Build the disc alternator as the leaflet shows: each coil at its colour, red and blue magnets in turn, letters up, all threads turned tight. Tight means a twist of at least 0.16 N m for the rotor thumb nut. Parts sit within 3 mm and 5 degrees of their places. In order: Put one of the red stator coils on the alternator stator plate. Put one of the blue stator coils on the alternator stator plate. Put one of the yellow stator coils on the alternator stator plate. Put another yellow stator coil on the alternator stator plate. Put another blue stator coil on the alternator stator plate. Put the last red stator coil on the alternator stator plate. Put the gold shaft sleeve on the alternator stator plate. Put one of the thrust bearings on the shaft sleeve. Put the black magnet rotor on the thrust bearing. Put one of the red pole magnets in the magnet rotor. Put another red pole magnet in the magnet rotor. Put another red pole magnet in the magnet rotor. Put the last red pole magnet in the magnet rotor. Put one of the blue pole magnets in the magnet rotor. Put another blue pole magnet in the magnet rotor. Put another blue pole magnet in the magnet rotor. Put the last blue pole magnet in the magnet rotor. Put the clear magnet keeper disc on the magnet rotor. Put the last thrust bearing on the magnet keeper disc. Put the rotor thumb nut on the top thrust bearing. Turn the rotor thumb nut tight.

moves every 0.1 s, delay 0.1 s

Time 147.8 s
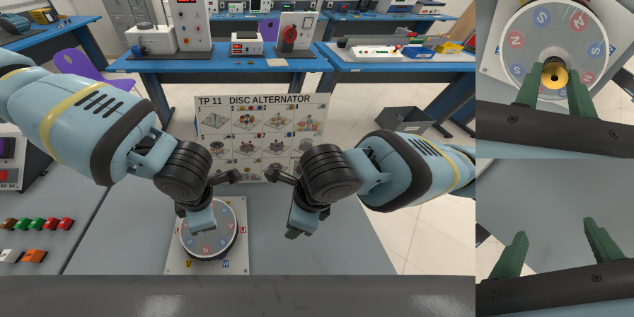C550 R536608289500600500539500592070e613555286 L481606288500600500517500402031e414512294 E500550

L499499501500555500500
L499499501500555501500
L499499501500555501500e498504501
L499499501500555500500e498502500
L499499501500555500500
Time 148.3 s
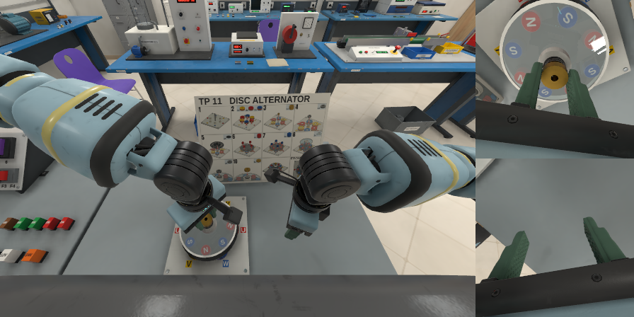C550 R536608289500600500539500592070e613555286 L481606288500600500424500435031e412515295 E500550

L499499501500555500500e498502500
L499499501500555500500
L499499501500555500500e498502500
L499499501500554500500
L499499501500555500500e499502500
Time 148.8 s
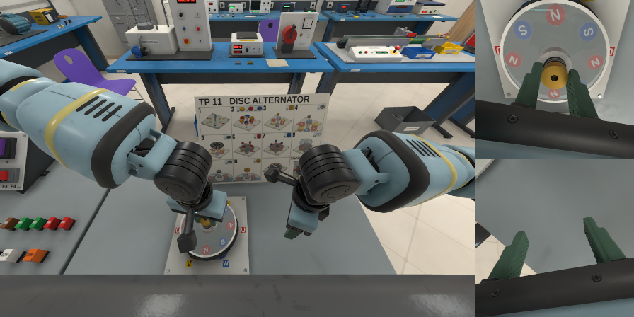C550 R536608289500600500539500592070e613555286 L480607288500600500405500532031e411517295 E500550

L500499501500555500500
L500499501500555500500e499501500
L500499501500554500500
L500499501500551500500e500502500
L500499501500532500500
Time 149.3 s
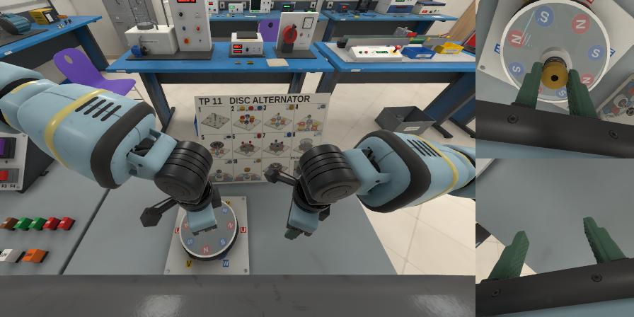C550 R536608289500600500539500592070e613555286 L480606288500600500478500597031e411519295 E500550

L500499501500512500500
hold
hold
L500499501500499500510
L500499501500499500508
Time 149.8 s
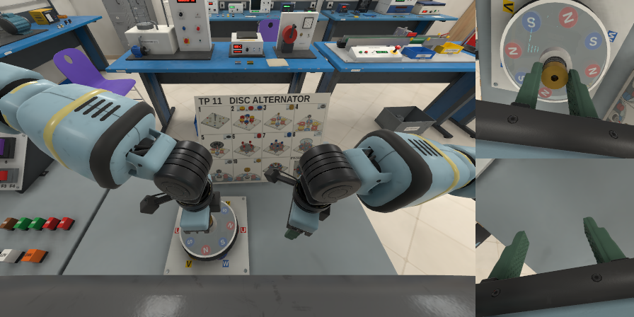C550 R536608289500600500539500592070e613555286 L480606288500600500497500600031e411519295 E500550

L500499500
L500500499500500500500
L500500499500496500500
L500500500500477500500
L500500500500457500500e503496499
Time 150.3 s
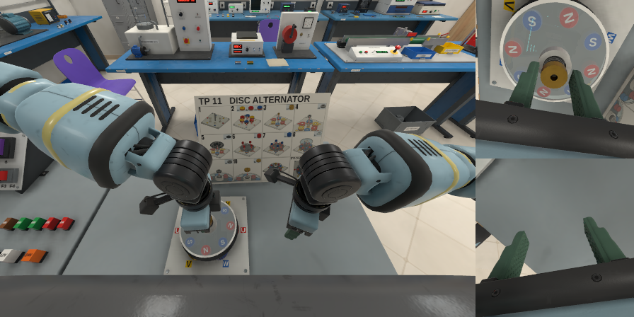C550 R536608288500600500539500592070e613555286 L480606288500600500490500599039e410519295 E500550

L500500500500447500500
L500500500500445500500
L500500500500445500500e502495499
L500500500500445500500
L500500500500445500500
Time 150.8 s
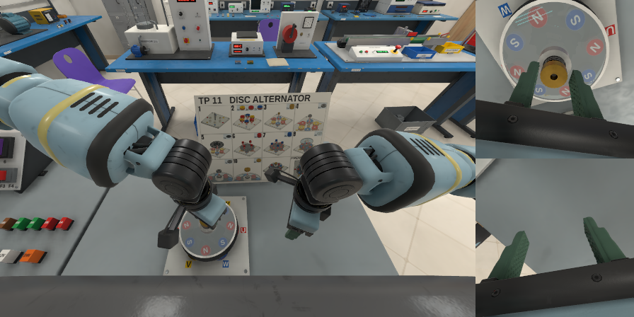C550 R536607288500600500539500592070e613554286 L480605288500600500411500546039e411516295 E500550

L500500500500445500500e501498500
L500500500500445500500
L500500500500445501500e504496500
L500501499500445501500
L500499500501445500500e503493498
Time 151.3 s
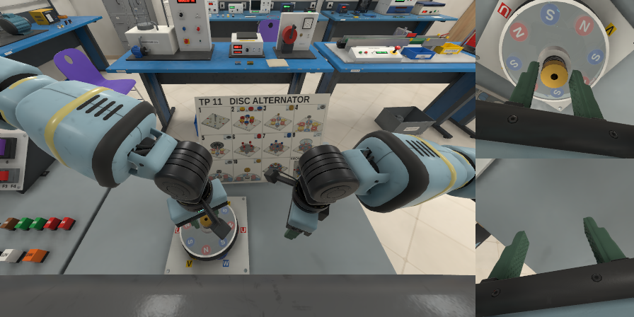C550 R536608289500600500539500592070e613555286 L480606288500600500415500447039e412516295 E500550

L500500500500446500500
L500500500500445500500e502495499
L500499501500445500500
L500500500500446500500e503495499
L500500500500445500500
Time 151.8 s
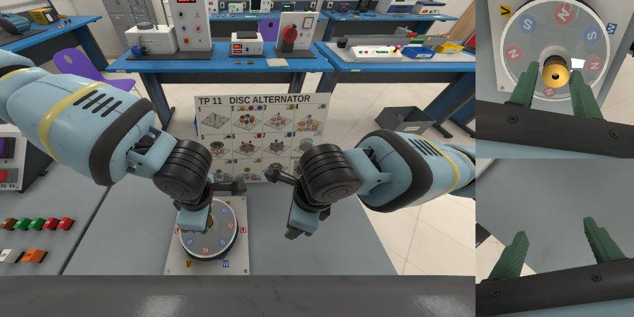C550 R536608288500600500539500592070e613555286 L480605288500600500502500400039e413513294 E500550

L500500500500445500500e502495499
L500501500500445500500
L500500500500445500500e504493498
L500500500500445500500
L500499500500445500500
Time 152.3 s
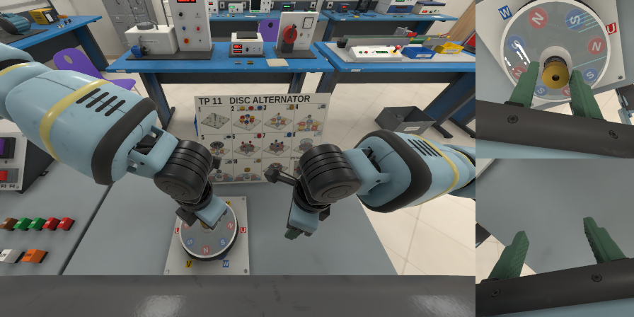C550 R536608288500600500539500592070e613555286 L480605288500600500587500451039e415510294 E500550

L500500500500445500500e505492498
L500500500500445500500
L500500500501445500500
L500500500500446500500e504494498
L500500500500446499500
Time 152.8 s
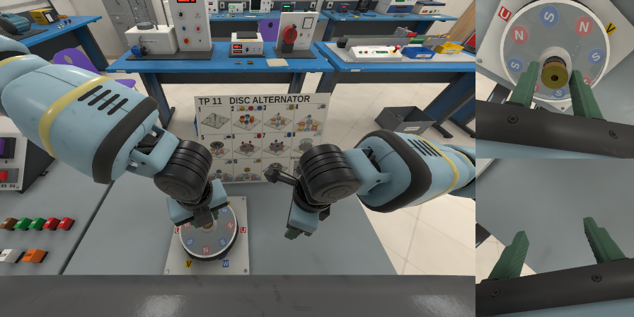C550 R536608289500600500539500592070e613555286 L480606288499600500587500550039e417507293 E500550

L500500500500449500500
L500501500500468500500
L500501500500489500500
L500500500500498500500
L500500500
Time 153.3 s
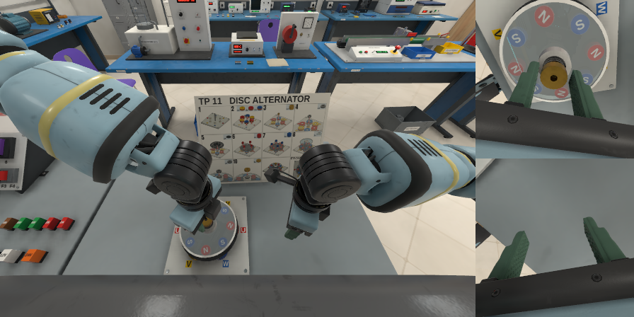C550 R536608288500600500539500592070e613555286 L480606288500600500544500590039e418505292 E500550

hold
L500500500500500500482
hold
hold
hold
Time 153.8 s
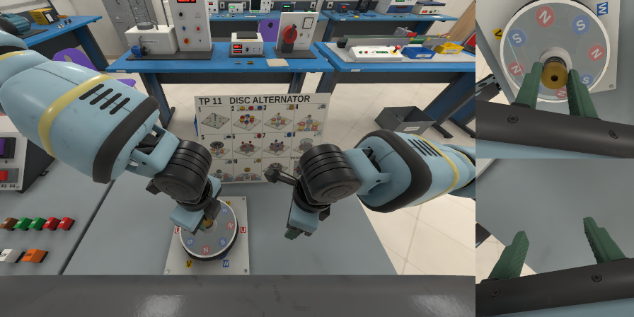C550 R536608289500600500539500592070e613555286 L480606288500600500543500590031e418505292 E500550

L500500500500504500500e502497499
L500500500500523500500
L500500500500544500500
L500500500500553500500e495506502
L500500500500555500500
L500500500500555500500e496507502
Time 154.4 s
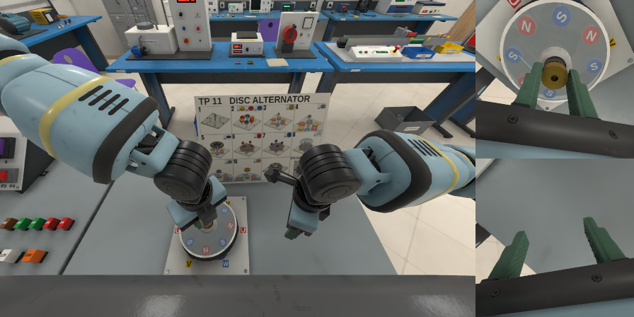C550 R536608288500600500539500592070e613555286 L480606288500600500584500555031e417507293 E500550

L500500500500555500500
L500500500500555500500e497504501
L499500500500555500500
L499500500500555500500
L499500500500555500500e497505501
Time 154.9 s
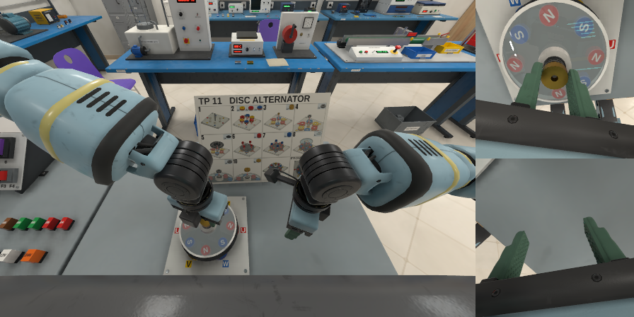C550 R536608288500600500539500592070e613555286 L480606288500600500590500456031e415510293 E500550

L499500500500555500500
L499500500500555500500e496504501
L498500500500555500500
L498500500500555501500e498504501
L498500501500555501500
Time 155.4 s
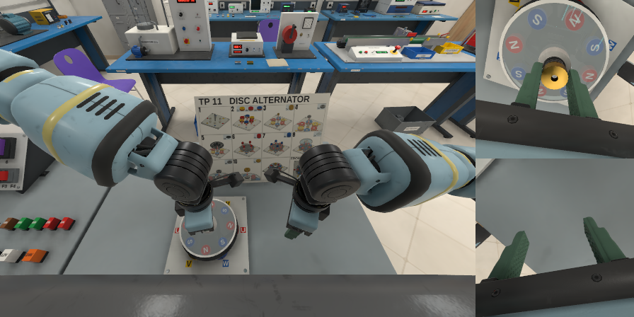C550 R536608289500600500539500592070e613555286 L481606288501600500508500400031e413513295 E500550

L498500501500555501500e499501500
L498500501500555501500
L498500501500555501500
L498500501500554500500e498503500
L499500501500554500500
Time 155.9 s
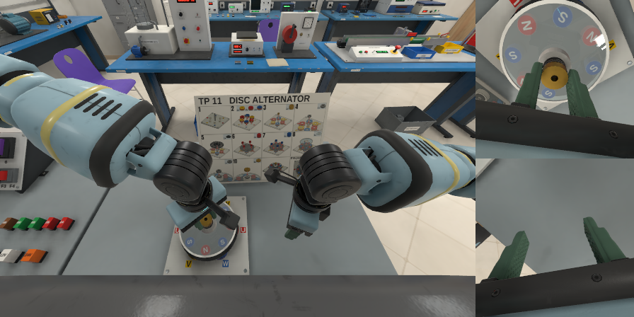C550 R536608288500600500539500592070e613555286 L481606287500600500418500443031e412515295 E500550

L499500502500555501500e499502501
L499500502501555500500
L499500502501555500500e499501500
L499499502500555500500
L500499502500555500500
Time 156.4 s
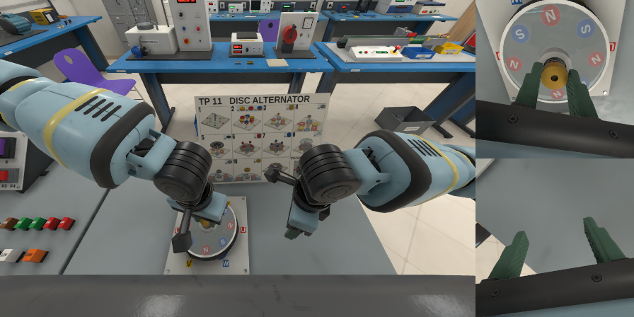C550 R536608289500600500539500592070e613555286 L480606288500600500409500541031e411517295 E500550

L500499501501555500500e499500500
L500499501501555500500
L500499501500551500500
L500499501500532500500
L500499501500512500500
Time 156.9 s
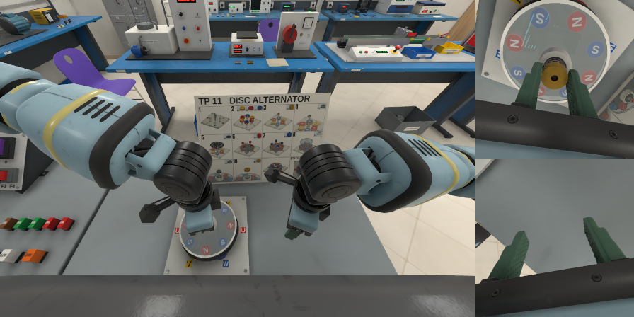C550 R536608288500600500539500592070e613555286 L480606288500600500486500599030e410519295 E500550

hold
hold
L500499501500499500510
L500499501500499500508
hold
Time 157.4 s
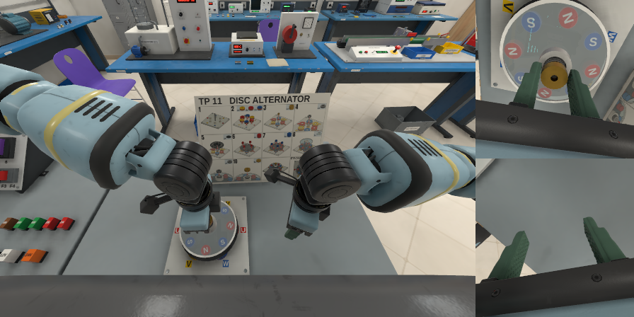C550 R536608289500600500539500592070e613555286 L480606288500600500497500600040e410519295 E500550

hold
L500500499500497500500e503495499
L500500499500479500500
L501500500500459500500
L500500500500450500500
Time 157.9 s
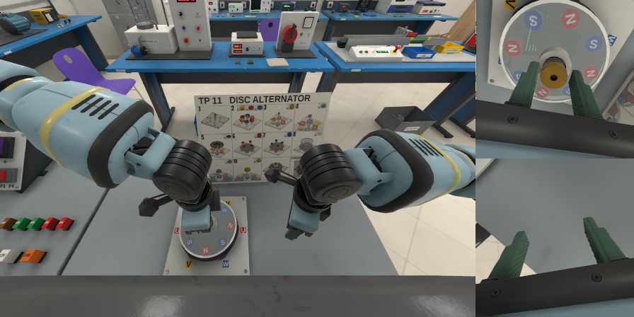C550 R536607288500600500539500592070e613555286 L480605287500600500483500599039e411517295 E500550

L500501500500449500500e502497500
L500500500500449500500
L500500500500449500500e503495499
L500501500500449500500
L500499500500449500500
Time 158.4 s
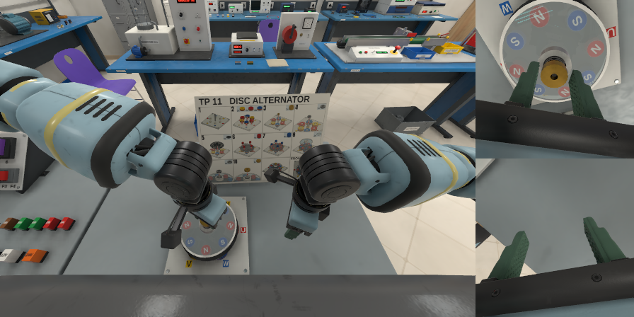C550 R536608289500600500539500592070e613555286 L480606288500600500410500543039e411517295 E500550

L500499500500449500500e502496499
L500500500500449501500
L500500500500449501500
L500500500500449500500e502496499
L500500500500449500500
